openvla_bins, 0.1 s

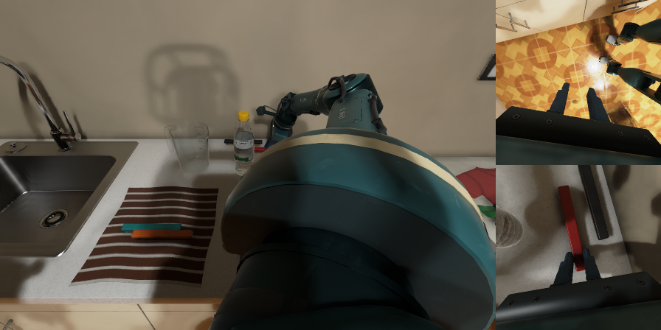R 74 -63 878, -33 60 73, 9 -75 66, 20. L -381 307 209, 0 79 61, 91 25 -33, 34. Base. Head -65 38. Camera 1422, 0 -79 -61

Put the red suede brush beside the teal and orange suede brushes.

129 127 127 128 128 128 33 128 128 128 128 128 128 79 128 128 128 128 128
